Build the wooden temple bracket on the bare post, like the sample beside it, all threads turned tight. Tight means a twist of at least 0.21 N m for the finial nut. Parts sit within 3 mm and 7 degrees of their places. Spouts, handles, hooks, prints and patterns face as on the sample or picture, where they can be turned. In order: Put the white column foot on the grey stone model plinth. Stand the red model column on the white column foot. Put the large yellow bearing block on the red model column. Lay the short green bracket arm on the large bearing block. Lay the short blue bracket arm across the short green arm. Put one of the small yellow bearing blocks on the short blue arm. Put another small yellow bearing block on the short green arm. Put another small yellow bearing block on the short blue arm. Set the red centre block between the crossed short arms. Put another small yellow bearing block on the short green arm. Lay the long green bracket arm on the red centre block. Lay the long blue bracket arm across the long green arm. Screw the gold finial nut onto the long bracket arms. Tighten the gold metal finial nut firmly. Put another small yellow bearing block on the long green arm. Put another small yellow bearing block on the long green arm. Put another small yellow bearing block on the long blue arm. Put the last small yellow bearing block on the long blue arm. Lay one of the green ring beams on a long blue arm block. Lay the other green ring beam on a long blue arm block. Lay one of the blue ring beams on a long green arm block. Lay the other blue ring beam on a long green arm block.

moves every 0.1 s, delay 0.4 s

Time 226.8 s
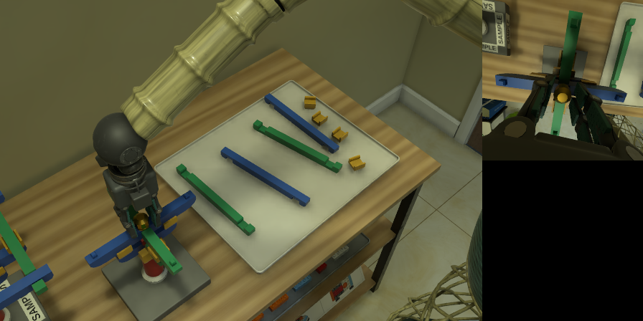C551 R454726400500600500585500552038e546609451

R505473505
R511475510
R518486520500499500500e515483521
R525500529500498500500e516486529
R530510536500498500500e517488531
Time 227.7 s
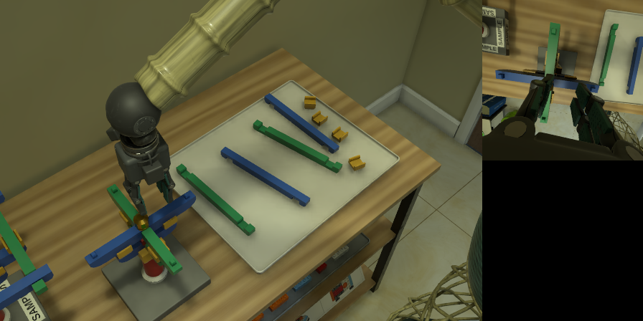C551 R460716406499600500585500553043e554599459

R534517540500498500500e519494529
R534517539500498499500e518496528
R534517540501498499500e519497528
R534518539501498499500e519498527
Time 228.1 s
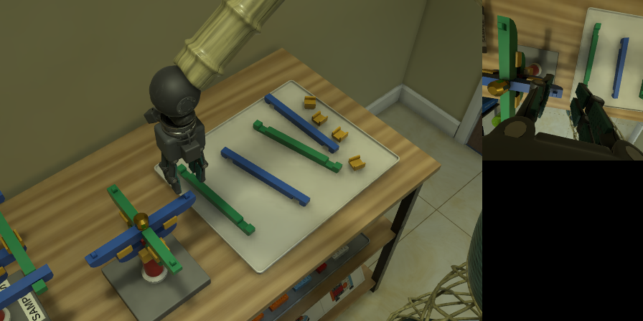C551 R474722423499600500583501555043e562595473

R534518539500498500500e519500526
R534518539500498500500e519500526
R534518539500498499500e519501526
R533518539501498499500e519502524
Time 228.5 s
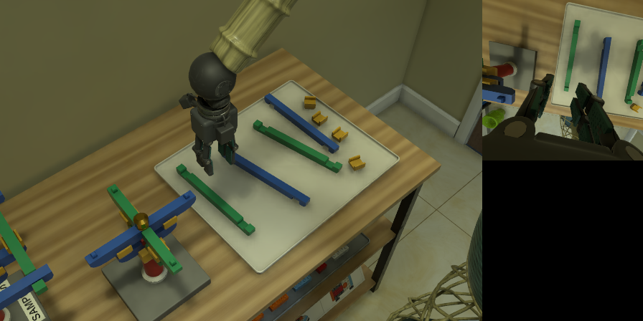C551 R489729441499600499582501558043e571592486

R533518539501498500500e520503524
R534518539501498500500e520503524
R534518539500498500500
R534518539500498499500
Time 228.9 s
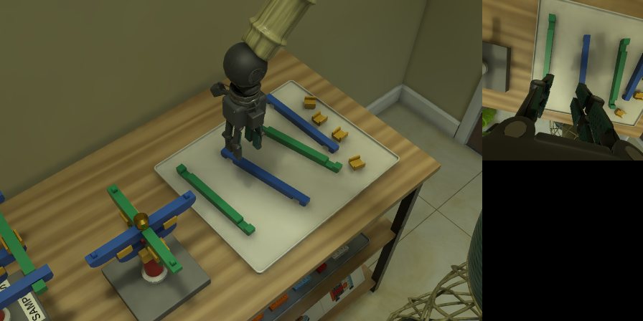C551 R506738460499600499579501561043e580592498

R534519540501498499500e521506523
R533518538501498500500
R534518539500498500500
R534518539500498500500e523508523
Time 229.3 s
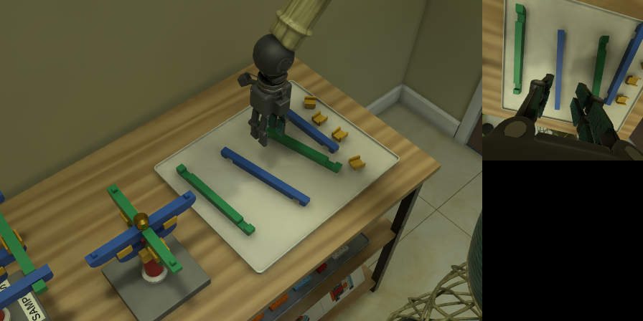C551 R518745475499600500578501563043e589594509

R534518539501498499500e524510523
R532517537501498499500e523510521
R530516534501498500500e522509518
R526514530e519508515
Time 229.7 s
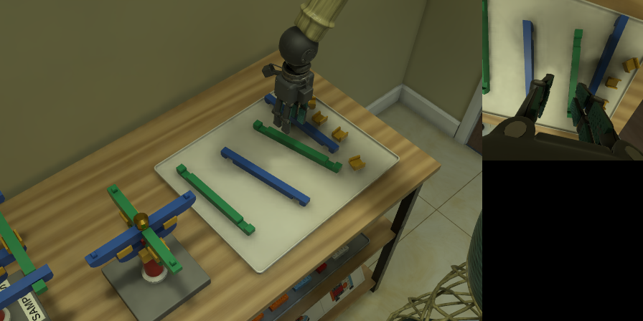C551 R535754495499600499575501566043e599597519

R523513525501499500500
R518511520500499499500
R513512516500499499500
R508515510
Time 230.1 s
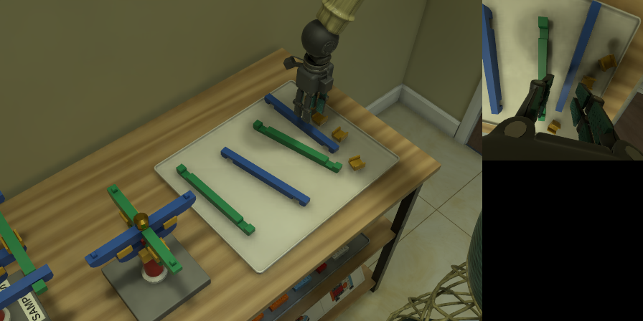C551 R549762511499600500573501568043e610601529

R504518504e489509501
R501515501e488509500
R500511500e490506500
R500506499e493503499
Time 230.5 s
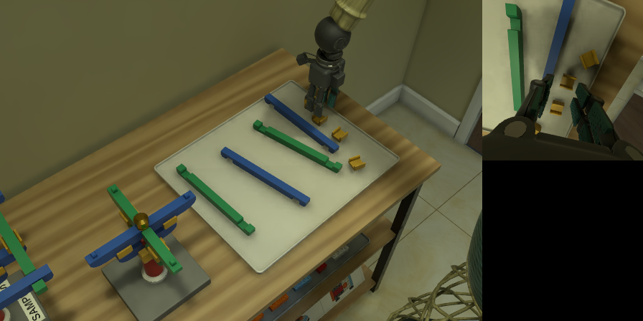C551 R557767520499600499572501569043e616605535

R500503499e496502499
Re499500500
hold
hold
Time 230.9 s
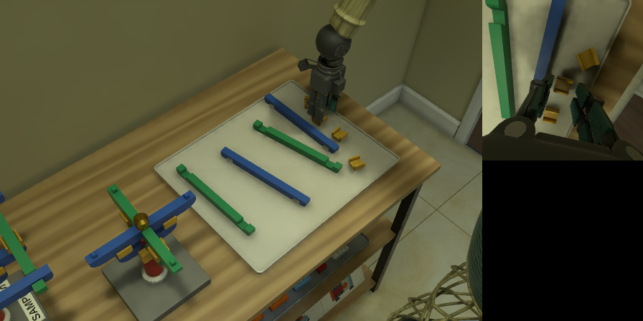C551 R558774522500600500572500569043e612609535

R500500499
hold
hold
hold
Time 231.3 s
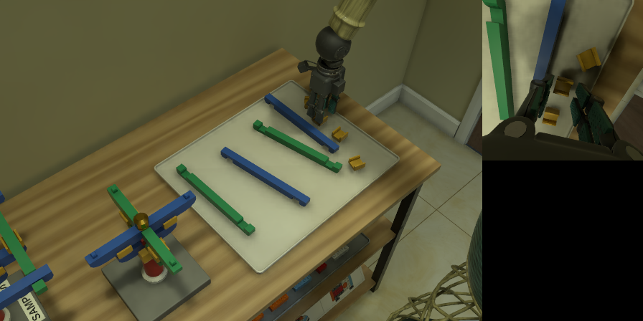C551 R558775522500600500572501569043e611609535

R499504501
R498509501
R498511501e491508500
R499511501501500500500e491508500
R500509500e492506499
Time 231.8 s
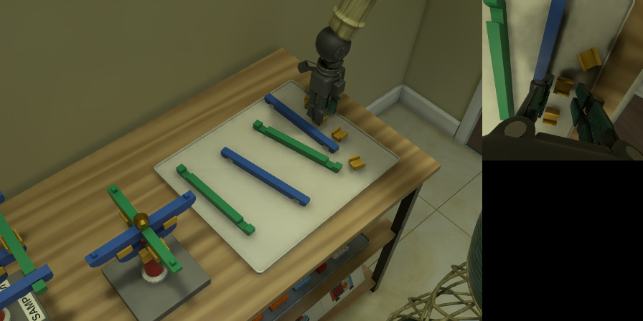C551 R558775522500600500572501569043e610609535

R500506499e494504499
R500503499e497502500
Re499501500
hold
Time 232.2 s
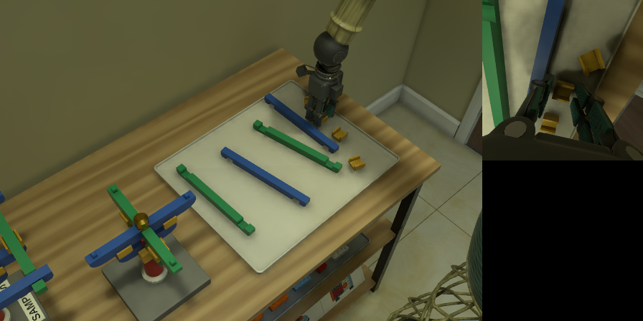C551 R557779522500600500572500569043e607612535

R501500500500500500480
hold
hold
R500499499
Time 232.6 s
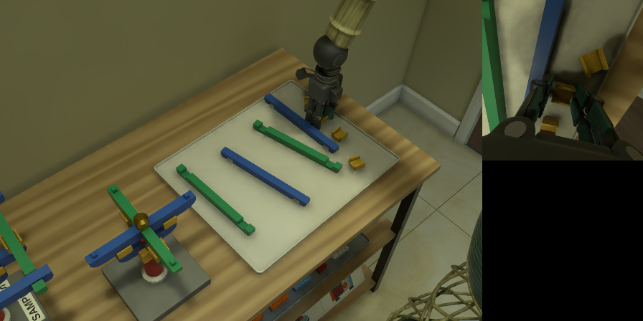C551 R557781522500600500572500569043e605614535

hold
hold
hold
R499490499
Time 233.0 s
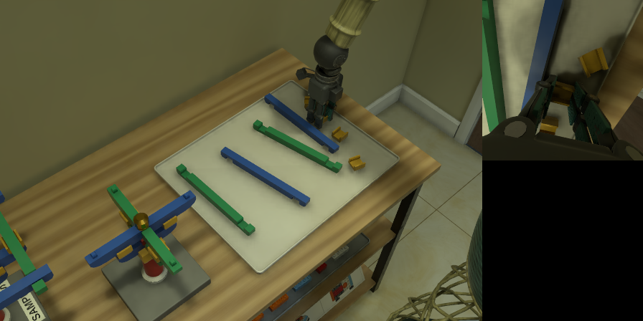C551 R558781522500600500572500569032e606614535

R498480498
R493472493
R485470486
R475474479e497488491
R467479473500501500500e487493488
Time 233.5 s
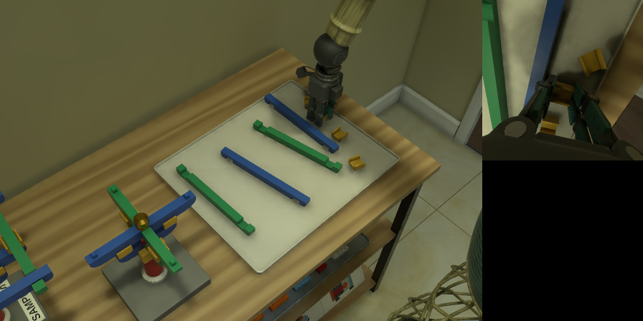C551 R557779522500600500572500569032e607612535

R463481470e481493485
R462481467499501500500
R461481466499501500500
R461481467e477495482
